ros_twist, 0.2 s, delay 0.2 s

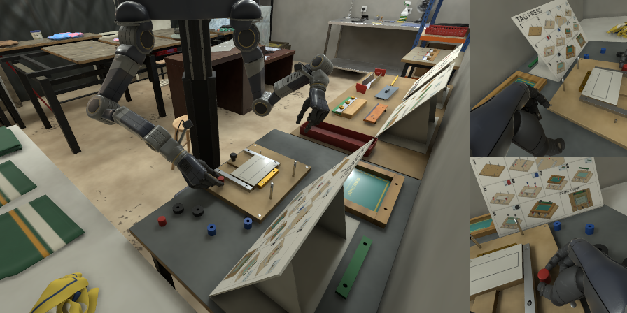R 510 72 34, -20 71 -68, 97 26 -2, 11, tips 15 30 124, 16 66 125, 7 45 62, -10 43 56, -22 42 51. L 345 396 133, 9 -41 -91, -99 -9 -6, 39, tips 15 -9 125, 15 -83 126, 6 -44 74, -10 -40 66, -21 -39 60. Base. Camera 1129 81 561, -82 6 -58, 8 100 -1

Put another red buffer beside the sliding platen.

right_twist: {linear: {x: 0.000, y: -0.182, z: 0.081}, angular: {x: 0.04, y: 0.00, z: -0.15}}
right_gripper: {position: 0.025}
right_thumb: {thumb_x: 0.000, thumb_y: 0.000, thumb_z: 0.000}
right_index: {index_x: 0.000, index_y: 0.000, index_z: 0.000}
right_middle: {middle_x: 0.000, middle_y: 0.000, middle_z: 0.013}
right_ring: {ring_x: 0.000, ring_y: -0.001, ring_z: 0.008}
right_little: {little_x: 0.000, little_y: 0.000, little_z: 0.005}
left_twist: {linear: {x: 0.127, y: -0.196, z: -0.027}, angular: {x: -0.15, y: 0.01, z: -0.04}}
left_gripper: {position: 0.034}
left_thumb: {thumb_x: 0.000, thumb_y: -0.011, thumb_z: -0.002}
left_index: {index_x: 0.003, index_y: 0.017, index_z: -0.003}
left_middle: {middle_x: -0.001, middle_y: -0.001, middle_z: -0.006}
left_ring: {ring_x: 0.000, ring_y: 0.000, ring_z: 0.000}
left_little: {little_x: 0.000, little_y: 0.000, little_z: 0.000}
cmd_vel: {linear: {x: 0.000, y: 0.000}, angular: {z: 0.00}}
